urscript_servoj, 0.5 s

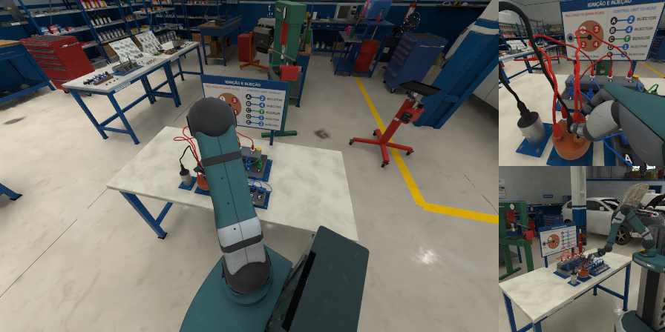R joints 38 31 134 -39 57, 493 -288 952, 67 13 -73, 18 -98 -1, 2, tips 16 35 124, 15 60 126, 7 45 63. Torso joints 673. Base. Head -57 46. Camera -16 105 1627, 38 -59 -71, -84 -54 0
servoj([0.6561, 0.5399, 2.3411, -0.6767, 1.0011])
rq_move(249)
set_thumb([0.016, 0.035, 0.124])
set_index([0.015, 0.060, 0.126])
set_middle([0.007, 0.045, 0.063])
set_torso([0.673])
set_base([0.000, 0.000, 0.0000])
set_head([-1.0005, 0.7955])

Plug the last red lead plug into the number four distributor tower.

servoj([0.6552, 0.5398, 2.3413, -0.6772, 1.0013])
rq_move(254)
set_thumb([0.016, 0.047, 0.120])
set_index([0.018, 0.047, 0.122])
